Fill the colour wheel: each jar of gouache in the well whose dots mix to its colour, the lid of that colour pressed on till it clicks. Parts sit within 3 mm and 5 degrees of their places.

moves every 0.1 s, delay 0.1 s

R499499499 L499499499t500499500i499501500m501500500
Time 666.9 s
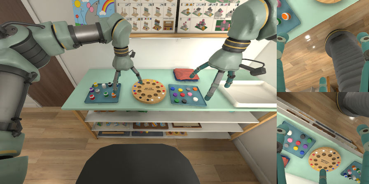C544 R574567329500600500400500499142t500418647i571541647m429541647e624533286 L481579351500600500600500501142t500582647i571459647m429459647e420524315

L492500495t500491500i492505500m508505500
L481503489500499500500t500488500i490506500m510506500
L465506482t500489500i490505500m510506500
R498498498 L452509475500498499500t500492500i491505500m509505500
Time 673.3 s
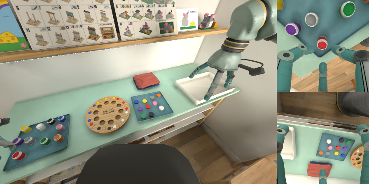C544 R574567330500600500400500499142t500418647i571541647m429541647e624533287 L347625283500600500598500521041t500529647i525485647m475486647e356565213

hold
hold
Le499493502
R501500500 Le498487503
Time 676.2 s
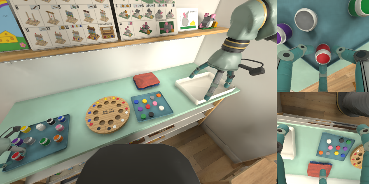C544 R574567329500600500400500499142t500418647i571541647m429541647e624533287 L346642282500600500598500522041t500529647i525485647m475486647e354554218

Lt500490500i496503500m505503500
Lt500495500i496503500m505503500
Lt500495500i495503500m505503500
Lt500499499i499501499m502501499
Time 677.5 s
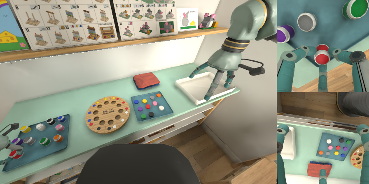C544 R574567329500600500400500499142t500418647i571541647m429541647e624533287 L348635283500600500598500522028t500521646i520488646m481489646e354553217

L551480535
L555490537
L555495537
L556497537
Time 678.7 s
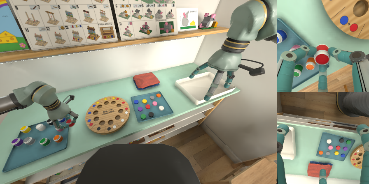C544 R574567329500600500400500499142t500418647i571541647m429541647e624533287 L403627321500600500598500522028t500521646i520488646m481489646e359558267

L555499537
L555499537
L555498537
L555498537
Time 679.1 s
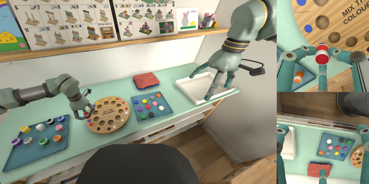C544 R574567329500600500400500499142t500418647i571541647m429541647e624533286 L422627334500600500598501522028t500521646i520488646m481489646e371560287

L555498537
L555498537
L554498537
L552498536m518513489
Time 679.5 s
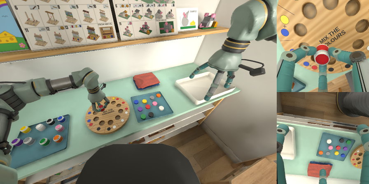C544 R574567329500600500400500499142t500418647i571541647m429541647e624533286 L441627348500600500598501522028t500521646i520488646m481489646e387561303

L549499533
L540499527
L530499519
L516498510
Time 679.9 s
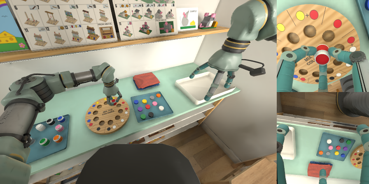C544 R574567329500600500400500499142t500418647i571541647m429541647e624533286 L458627359499600499598501521028t500521646i520488646m480490646e404561314

hold
L500498500
hold
hold
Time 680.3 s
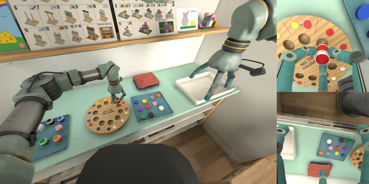C544 R574567329500600500400500499142t500418647i571541647m429541647e624533286 L462627362500600500598500522028t500521646i520488646m480490646e409561317

hold
Lm519512490
L498499499
hold
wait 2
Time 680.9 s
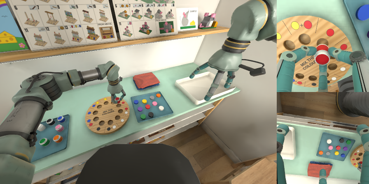C544 R574567329500600500400500499142t500418647i571541647m429541647e624533286 L462627363500600500598500522028t500521646i520488646m480489646e409561317

hold
L499511498
L500522498
L500528498
L500524499
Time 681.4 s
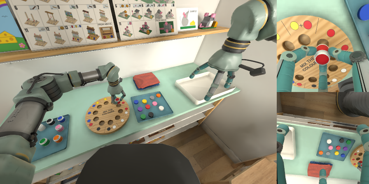C544 R574567329500600500400500499142t500418647i571541647m429541647e624533286 L462631362500600500598500522028t500521646i520488646m480489646e409563317

L499518500
L499514499
L499510499i481513489m519511490
L499507498t500488495i486510493m515509493
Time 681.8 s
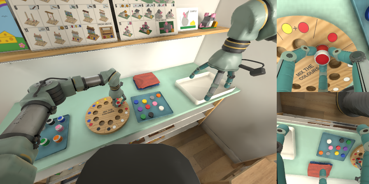C544 R574567329500600500400500499142t500418647i571541647m429541647e624533286 L462638363500600500598500522028t500521646i520488646m480489646e410568316

L499503499t500496499i495503498m505503498
Lt500501500i500499500m499500500
L499500499t500502500i501499500m498499500
Lt500503500i502498500m497499500
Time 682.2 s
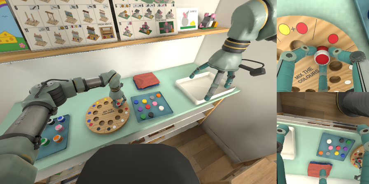C544 R574567329500600500400500499142t500418647i571541647m429541647e624533286 L462640363500600500598500522030t500522646i521488646m480489646e410569316

Lt500504500i503498500m497498500
Lt500508500i507496500m494496500
Lt500508500i506497500m493496500
Lm493496500
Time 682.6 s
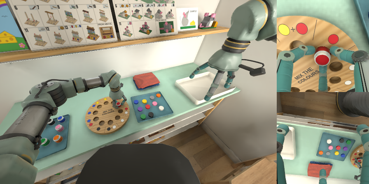C544 R574567329500600500400500499142t500418647i571541647m429541647e624533286 L462641363500600500598500522038t500527646i524486646m477487646e410569316

Lt500502500m497498500
L499496499m500499500
L499482499m501500500
L498468498
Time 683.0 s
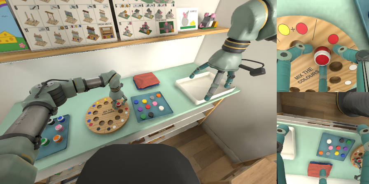C544 R574567329500600500400500499142t500418647i571541647m429541647e624533286 L462640362500600500598500522049t500532646i528484646m471483646e410569316

L490469492m501501500
L479482483
L465495473500499500500
L455499466t500497500i497502500m503502500
